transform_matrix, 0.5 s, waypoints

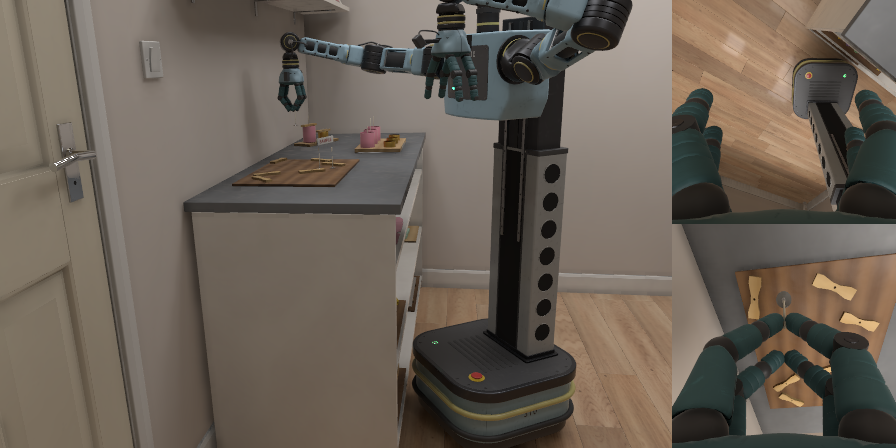R 453 -584 1023, 1 0 -100, -79 62 0, 0, tips 18 -7 132, 19 8 132, -19 8 131, -19 -7 131. L 350 290 1095, 0 0 -100, 0 -100 0, 112, tips 19 66 131, 19 -66 131, -19 -66 131, -19 66 131. Base. Camera 1046 1412 1171, -33 -90 -27, -93 36 -4
right matrix: -0.617 -0.787 0.008 0.453 -0.787 0.617 0.003 -0.584 -0.007 -0.005 -1.000 1.023; gripper: 0.000; thumb: 0.018 -0.007 0.132; index: 0.019 0.008 0.132; middle: -0.019 0.008 0.131; ring: -0.019 -0.007 0.131
left matrix: 1.000 0.000 -0.003 0.350 0.000 -1.000 0.000 0.290 -0.003 0.000 -1.000 1.095; gripper: 0.112; thumb: 0.019 0.066 0.131; index: 0.019 -0.066 0.131; middle: -0.019 -0.066 0.131; ring: -0.019 0.066 0.131
base: 0.000 0.000 0.000

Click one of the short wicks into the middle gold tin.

right matrix: -0.583 -0.813 0.000 0.412 -0.813 0.583 0.005 -0.607 -0.004 0.003 -1.000 1.029; thumb: 0.018 -0.006 0.131; index: 0.019 0.005 0.130; middle: -0.019 0.007 0.130; ring: -0.019 -0.007 0.130
left matrix: 1.000 0.000 -0.001 0.349 0.000 -1.000 -0.001 0.289 -0.001 0.001 -1.000 1.095
base: 0.000 0.000 0.001
